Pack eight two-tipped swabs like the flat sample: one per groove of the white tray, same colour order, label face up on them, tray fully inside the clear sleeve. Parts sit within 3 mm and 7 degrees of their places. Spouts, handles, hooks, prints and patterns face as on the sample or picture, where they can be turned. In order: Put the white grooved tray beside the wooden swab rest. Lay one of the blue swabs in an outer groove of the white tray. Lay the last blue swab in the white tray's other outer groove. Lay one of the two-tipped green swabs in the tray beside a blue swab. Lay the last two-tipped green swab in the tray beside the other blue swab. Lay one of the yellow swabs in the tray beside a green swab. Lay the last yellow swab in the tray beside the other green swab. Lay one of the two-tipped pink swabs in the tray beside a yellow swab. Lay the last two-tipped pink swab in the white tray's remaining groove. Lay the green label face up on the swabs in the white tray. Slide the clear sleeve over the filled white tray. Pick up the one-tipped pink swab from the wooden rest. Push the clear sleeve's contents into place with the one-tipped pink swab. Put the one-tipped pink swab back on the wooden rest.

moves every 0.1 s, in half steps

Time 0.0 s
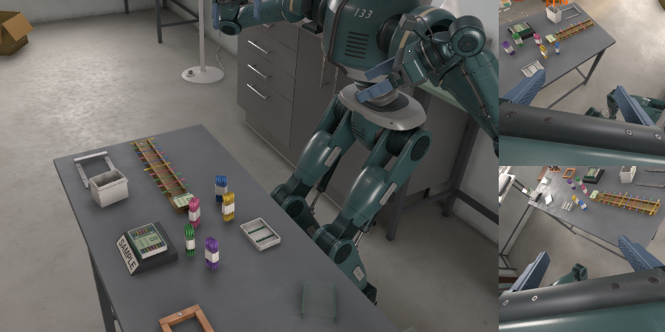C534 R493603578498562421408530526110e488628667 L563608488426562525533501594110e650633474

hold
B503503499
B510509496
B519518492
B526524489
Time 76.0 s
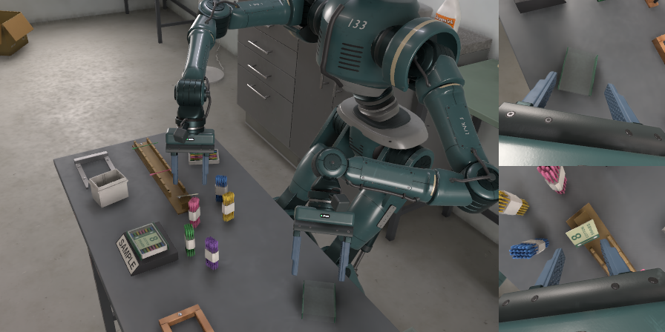C534 R468672487498597476401495489058e479599573 L539673412492577436401500513078e617639444

R496498469503466501500
R496500473503470501500
R498500480500478500500
R499500488500486500500
hold
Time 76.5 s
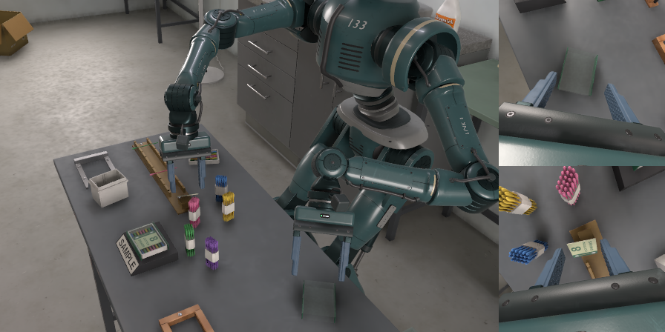C534 R468672482504597477405496468058e484603566 L538673412492577436401500513078e617639444

hold
hold
R496512501501500502500
R493522500504502502500
R497526499504502502500
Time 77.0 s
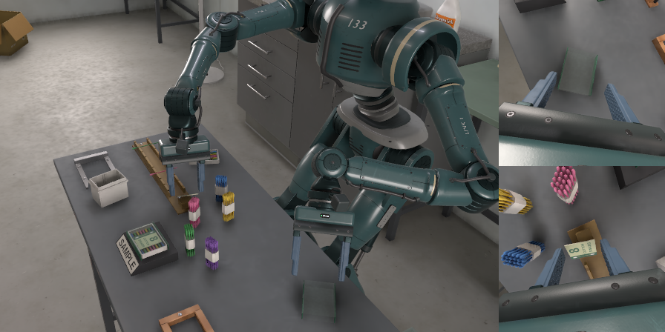C534 R467675482502598479405496469058e485604564 L539673412492577436401500513078e617639444

R498522501
R500514500
R500506500
R500502500
hold
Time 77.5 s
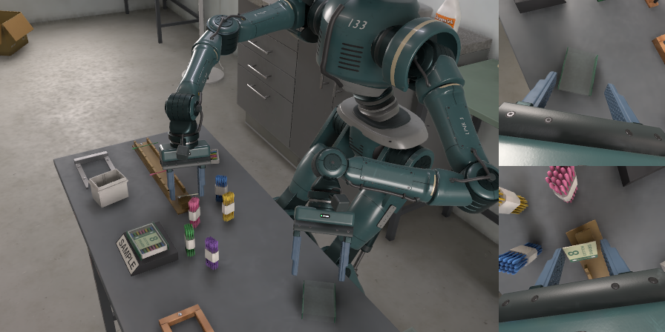C534 R467678482502598479405495469058e485606564 L539673412492577436401500513078e617639444

R498500501500500500489
hold
hold
hold
hold
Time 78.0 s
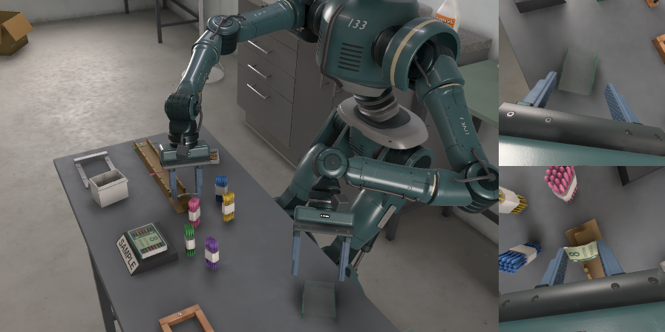C534 R467678482502598479405495469047e485606564 L539673412492577436401500513078e617639444

hold
R500488500500502500500
R501474504502504499500
R502470513503514498500
R503476525503526498500
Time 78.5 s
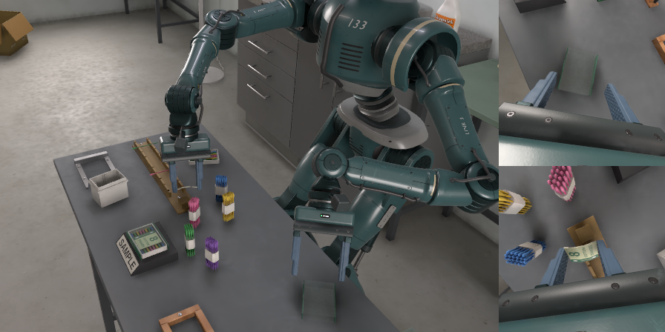C534 R467673484501598480403497476047e484603565 L539673412492577436401500513078e617639444

R503486532505532497500
R503494532505534497500e485476525
R504500534505536497500e486478522
R502502535505536494500e488484521
R504502534505534494500
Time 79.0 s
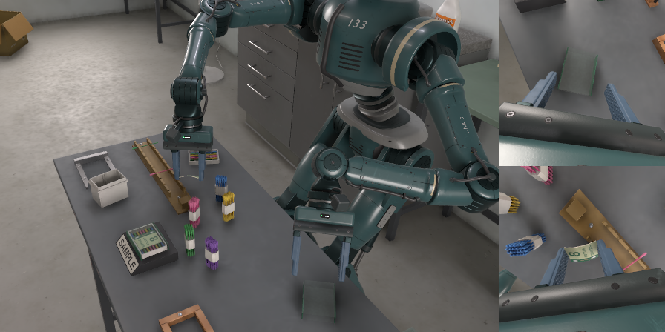C534 R468672493499599485400501509047e480597572 L539673412492577436401500513078e617639444

R504500534507536495500
R504500534505536497500
R504502534505536497500
R504502534505534494500
R504502534505536494500
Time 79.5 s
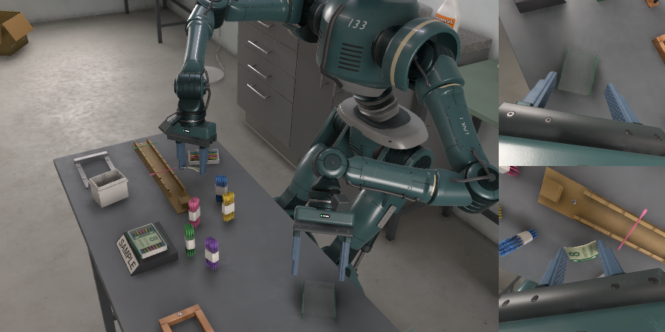C534 R469672502499599489409504541047e477594578 L539673412492577436401500513078e617639444

R504502534505536497500
R504502534505536497500
R504500534507534495500
R504500534507534495500
R504502534504536495500
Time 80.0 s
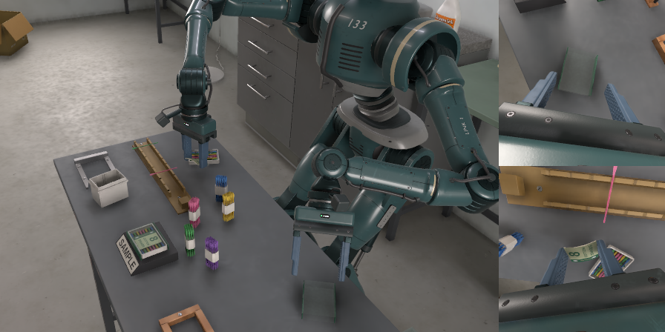C534 R470672510500600494426504567047e475591584 L539673412492577436401500513078e617639444

R504502534504536495500
R504502534507536495500
R506500533507536495500
R506500533505534497500
R505502535505534497500
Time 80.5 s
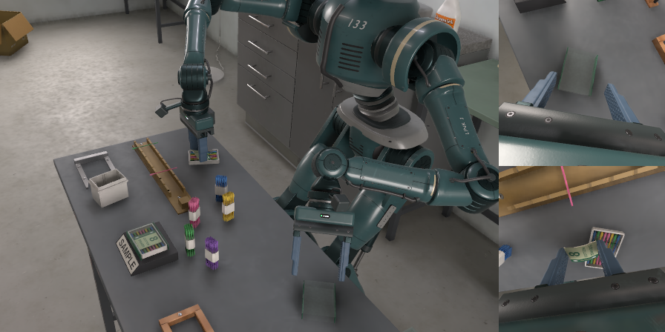C534 R471673520503600498455503589047e473588590 L539673412492577436401500513078e617639444

R504502534505536494500
R506502533505536494500
R504504531505532497500e498488518
R504506527505528497500
R504508519503520498500
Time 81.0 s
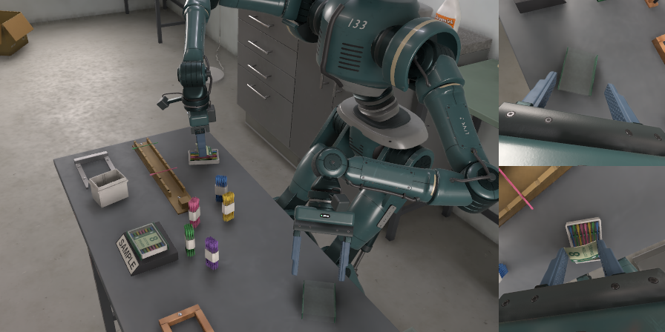C534 R472674528507600501481500598047e472586595 L539673412492577436401500513078e617639444

R501510512502512499500
hold
R501504502500502500500
hold
R500500500
hold
